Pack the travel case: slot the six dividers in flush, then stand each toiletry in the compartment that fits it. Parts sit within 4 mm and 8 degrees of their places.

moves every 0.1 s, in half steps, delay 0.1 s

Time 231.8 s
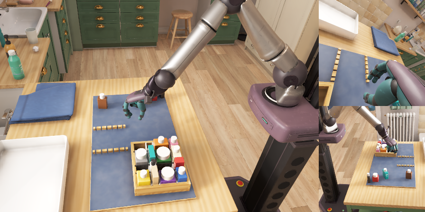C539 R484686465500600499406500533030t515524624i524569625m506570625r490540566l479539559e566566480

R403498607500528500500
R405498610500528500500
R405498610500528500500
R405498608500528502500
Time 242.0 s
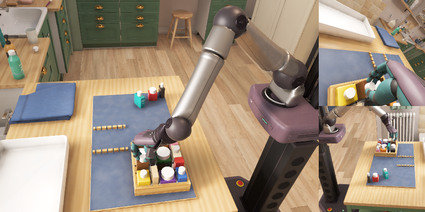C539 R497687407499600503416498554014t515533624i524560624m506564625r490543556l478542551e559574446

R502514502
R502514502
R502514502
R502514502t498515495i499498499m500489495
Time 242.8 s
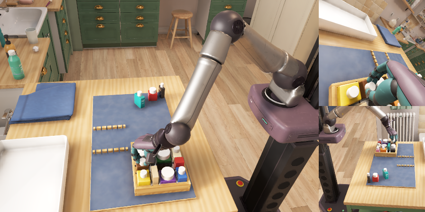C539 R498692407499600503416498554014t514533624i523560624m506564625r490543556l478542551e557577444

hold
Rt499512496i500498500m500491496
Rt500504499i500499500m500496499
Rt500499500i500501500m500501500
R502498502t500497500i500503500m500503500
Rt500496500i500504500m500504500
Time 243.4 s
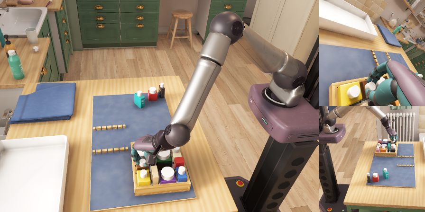C539 R497693407499600503416498554017t514531624i523562624m506566625r490543556l478542551e557578444

hold
Rt500497500m500501500r500499501l500499501
Rt500497500i500502500r500499502l500500503
Ri500503501r500498506l500499504
R502496502r500499504l501497504
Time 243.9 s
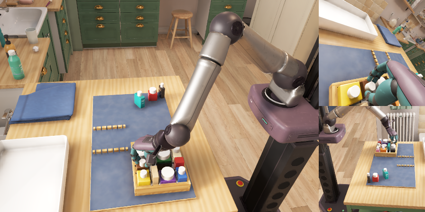C539 R497693407499600503416498554024t514527624i523565624m506568625r490542557l478541553e557578444

R502490502t501499501m501500500r500498506l501498505
R504478503i500501500r500499505l500500503
R503462507l500501503
R503450515500498500500l500500502
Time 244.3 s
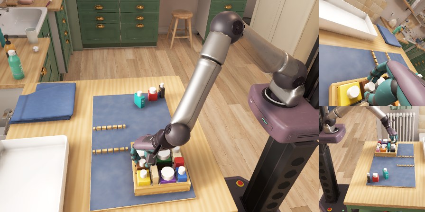C539 R497692407499600503416498554027t515526625i524568625m506568625r490540564l478539558e557577444

R503454535500494500500r500500501
R504466560498490500500t500496499i500504500m500504500
R506482593498486500500t500492499i500508500m500507500
R509490620498484500500t500493500
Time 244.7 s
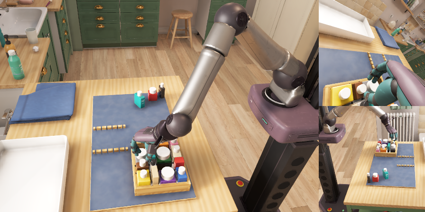C539 R498685411499600503414498552028t515525625i524569625m507569625r490540566l478539559e561572449

R510496636498482500500
R512498645500480500500
R511498649500478500500
R513498649500478498500
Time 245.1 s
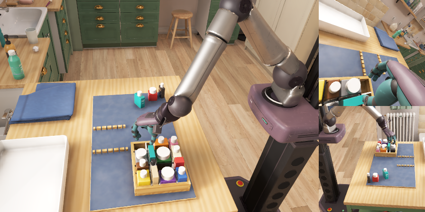C539 R498684431499600502410498543042t515518625i524576625m507575625r490540566l478539559e565565460

R513498649498478498500
R511498649498480500500
R511500649498480500500
R513500649498480500500
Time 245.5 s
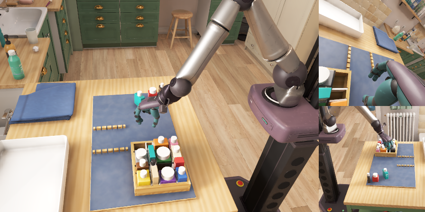C539 R500684457499600502405499531042t515518625i524576625m507575625r490540566l478539559e572559475

R513500649498478500500
R513498649500478500500e537504601
R513498649500478500500e540510606
R511498649500480500500e542516606
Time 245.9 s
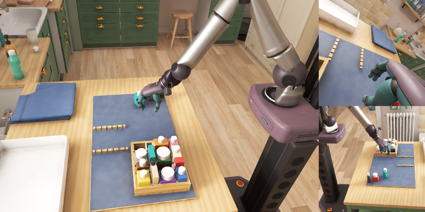C539 R501684481499600501402499519042t515518625i524576625m507575625r490540566l478539559e578559490

R511500649498480500500
R511500649498478500500
R511498649498478500500
R512500647500478500500
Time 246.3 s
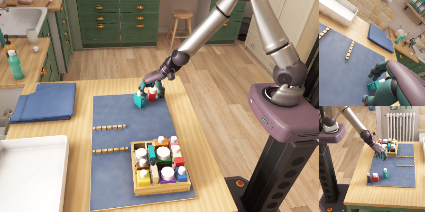C539 R502684501500600500400500509042t515518625i524576625m507575625r490540566l478539559e583562502

R511506639500480500500
R512514625500482500500
R509520596500486500500e509540549
R507522569e503534535
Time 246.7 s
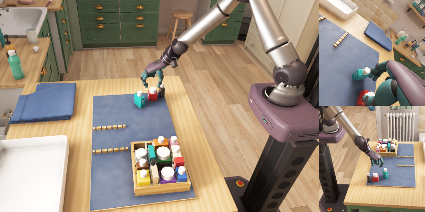C539 R504686525500600500400500497042t515518625i524576625m507575625r490540566l478539559e588569516

R505516538
R504510519500498500500
hold
hold
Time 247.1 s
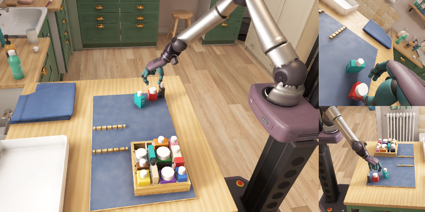C539 R504688532500600500400500494042t515518625i524576625m507575625r490540566l478539559e588572518

hold
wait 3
R501498494
hold
hold
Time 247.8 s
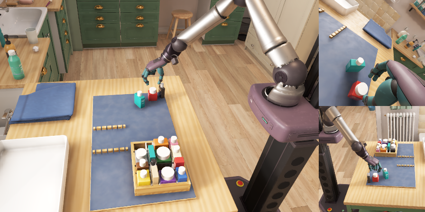C539 R504689532500600500400500494042t515518625i524576625m507575625r490540566l478539559e588572518

R503498496
hold
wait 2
R503522496
R503544496
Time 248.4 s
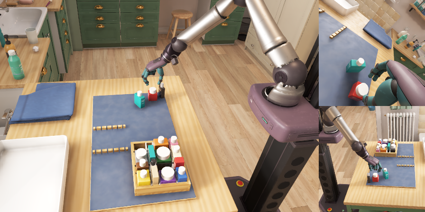C539 R504689532500600500400500494042t515518625i524576625m507575625r490540566l478539559e588572518

R503554496
R502548498
R502532498
R502522498t500508500i500494500m500494500
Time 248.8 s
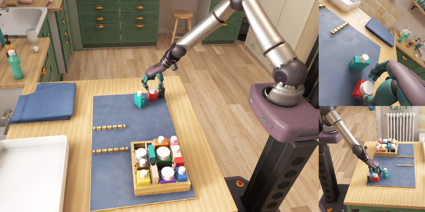C539 R504697532500600500400500494042t515518625i524576625m507575625r490540566l478539559e587578523

Rt500512500i500488500m500488500
R502506498t500507500
Rt500500499i500495500m499500500
Rt500506499i500500499m499498499
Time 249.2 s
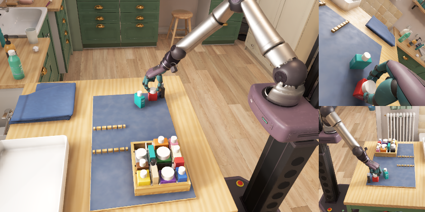C539 R504699532500600500400500494029t515523625i524567626m507568626r490540566l478539559e587580524

Rt501515497i499497499m499495498r500500498l501500498
Rt502521495i499493498m500490497r500500497
Rt502521494i499491498l501500497
Rm500489496r500500497
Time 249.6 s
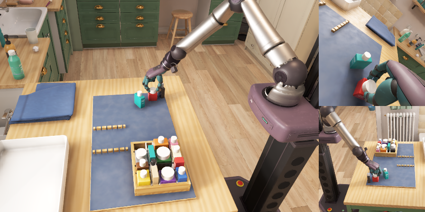C539 R504699532500600500400500494027t515526624i524568625m506569626r490540563l479539557e587580524

Rr500500497l501500498
R502490498t501519495l500500498
R502478498i498491498r500500497l500500498
R500454490
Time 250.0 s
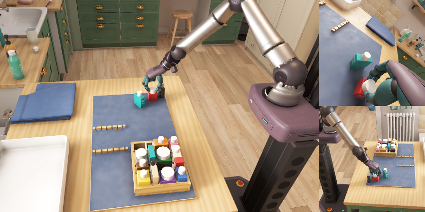C539 R504698532500600500400500494027t515526624i524567625m506569625r491540560l479539555e587579524

R498432477r499500497l500501498
R498414451
R495406424
R492416394r500501499l500501498
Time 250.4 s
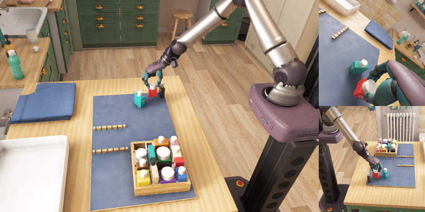C539 R503686526500600500400500494027t515526625i524567625m506569625r490540558l478540553e588569516

R488434375
R489458363500502500500
R487478359r500501499l500501499
R488490357
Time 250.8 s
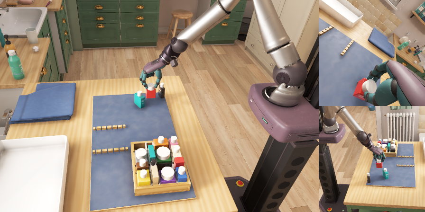C539 R501679508500600500400500494027t515526625i524567625m506569625r490541557l478541551e587562506

R488496357
R488496357r500502499
R488496357
R488498355
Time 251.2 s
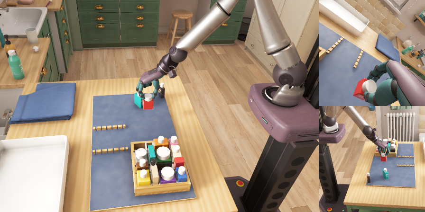C539 R499678483500600500400500495027t515526625i524567625m506569625r490543556l478542551e581557489

R486498354
R488498357
R488498357
R487498359
